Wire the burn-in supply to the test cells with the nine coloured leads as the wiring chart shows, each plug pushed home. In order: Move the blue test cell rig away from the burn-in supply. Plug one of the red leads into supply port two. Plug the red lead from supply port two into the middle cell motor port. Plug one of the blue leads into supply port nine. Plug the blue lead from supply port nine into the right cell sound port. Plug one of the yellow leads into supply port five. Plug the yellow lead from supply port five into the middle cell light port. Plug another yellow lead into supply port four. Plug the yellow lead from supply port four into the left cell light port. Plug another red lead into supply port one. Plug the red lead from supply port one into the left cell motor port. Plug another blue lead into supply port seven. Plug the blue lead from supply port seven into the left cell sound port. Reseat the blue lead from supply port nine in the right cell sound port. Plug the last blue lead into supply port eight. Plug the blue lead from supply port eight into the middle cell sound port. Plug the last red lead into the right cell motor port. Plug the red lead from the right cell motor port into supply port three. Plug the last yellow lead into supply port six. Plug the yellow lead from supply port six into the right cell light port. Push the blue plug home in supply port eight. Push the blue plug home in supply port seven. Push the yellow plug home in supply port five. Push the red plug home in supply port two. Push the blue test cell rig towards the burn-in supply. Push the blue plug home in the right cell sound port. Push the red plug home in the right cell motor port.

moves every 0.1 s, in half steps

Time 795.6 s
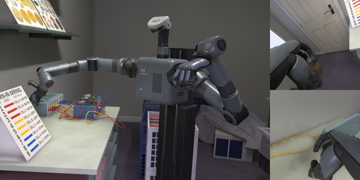C509 R344600677474594478453507588011t517528607i526565609m506544575r487540567e432531724 L549537516484598489580519557010t518472607i526435609m506456575r487460567e618568564

hold
hold
R496502502500498500500
R476506503500488500500 L500502500
R452514503501476498500
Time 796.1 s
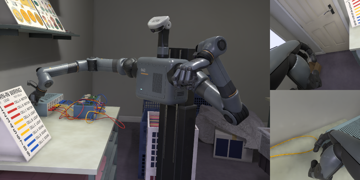C509 R341600678475594477447507585011t517528607i526565609m506544575r487540567e432531723 L549538516484598489580519557010t518472607i526435609m506456575r487460567e618568564

R436532502501468498500
R431550501501466498500
R453556502501476498500
R477550501500488500500
R494530501
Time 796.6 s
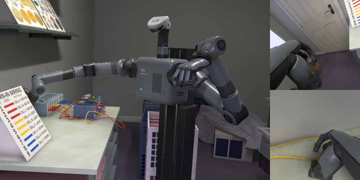C509 R328613678483595473431508572011t517528607i526565609m506544575r487540567e429540715 L549538516484598489580519557010t518472607i526435609m506456575r487460567e618568564

hold
hold
hold
R489510488500494500500t500502500i500498500
R480518476500490500500
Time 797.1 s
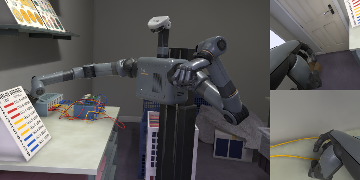C509 R327614676483595473429507570010t517528607i526564609m506544575r487540567e429542714 L549538516484598489580519557010t518472607i526435609m506456575r487460567e618568564

R481522475499490502500t501506498i500494498m500500498r500500498 L500500500
R487522484t500499500i500499500m500499500r500499500
R493520493502496501500t500504498i499496498m500500498r500500499
R498516499t499498501i500501501m500500501r500500501
R500510500t500501500i500498500
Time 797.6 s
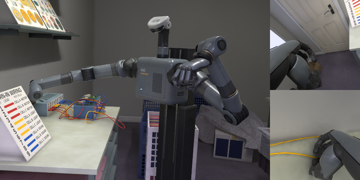C509 R324619673483595472426507566004t518532606i525560607m506544574r487540566e427546707 L549538516484598489580519557010t518472607i526435609m506456575r487460567e618568564

R502506501t499498502i500502502
Ri500503502
hold
Rt500501502i500499502
Rt500503501i500496501
Rt500504501
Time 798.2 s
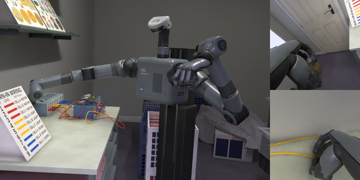C509 R324618673483594472426506567003t518533607i525560609m506544575r487540567e427546707 L549538516484598489580519557010t518472607i526435609m506456575r487460567e618568564

Ri500495500
Rt499503501i499495500
hold
Rt499502501i499495500
Rt500502501
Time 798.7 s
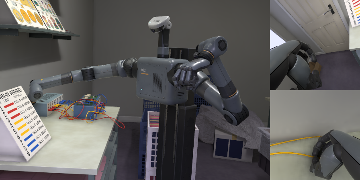C509 R325618673483594472426506566000t518537607i524553609m506544575r487540567e427546707 L550538516484598489580519557010t518472607i526435609m506456575r487460567e618568564

Rt500503501i500496500
Ri500495499
Rt499503500
Rt500501499i500498498
Rt500504498i500495496m500500498r500500498
Rt500507497i499493495m500500497r500500497
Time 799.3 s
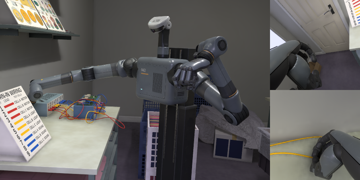C509 R325618673483594472426506566000t518537607i524551609m506544574r487540566e427546707 L549538516484598489580519557010t518472607i526435609m506456575r487460567e618568564

hold
Rm500500497r500500497
Rm500500497r500500497
Rm500500497
Rm500500497r500500497
Rm500500497
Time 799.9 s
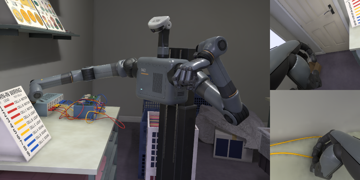C509 R325618673483594472426506567000t518537607i524551609m506544569r487540561e427546707 L549538516484598489580519557010t518472607i526435609m506456575r487460567e618568564

R501500503m500500497r500500497
R501492503m500500497r500501497
R499482502m500500497
R498478499t500505498i499494496
R500484500t500503498i500496497m500501499r500501500
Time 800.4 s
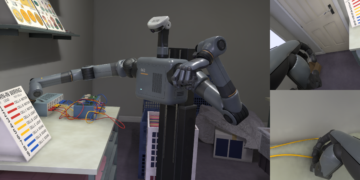C509 R324615673483595472426506567000t518538608i524551610m506544564r487541557e427544709 L549538516484598489580519557010t518472607i526435609m506456575r487460567e618568564

Rm500501501r500501501
Rm500500502
Rt500503499r500500501
R503498499r500500501
R514476497500504500500m500500501
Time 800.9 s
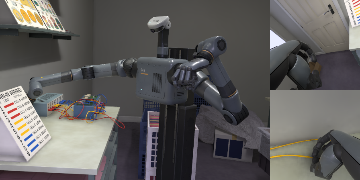C509 R325615673483595472426507567000t518537607i524551609m506544566r487542558e427544709 L549538516484598489580519557010t518472607i526435609m506456575r487460567e618568564

R524454497500508500500
R532438495497510501500
R538430494498510499500t500504498i500495497
R541428497500512500500t500505498i499494497m500500498r500500499
R544430499500512500500t500506497i499494496r500500498
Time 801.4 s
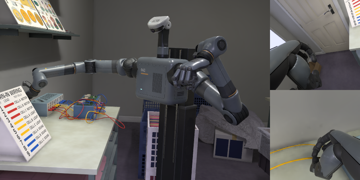C509 R334599672480594473432507573000t518537608i524550609m506544566r487542559e430533719 L549538516484598489580519557010t518472607i526435609m506456575r487460567e618568564

R548434501499514497500i499493495
R549436502499514497500t501508497m500501498
R551436503498514499500r500501499
R553436504500516500500
R555438504501516498500
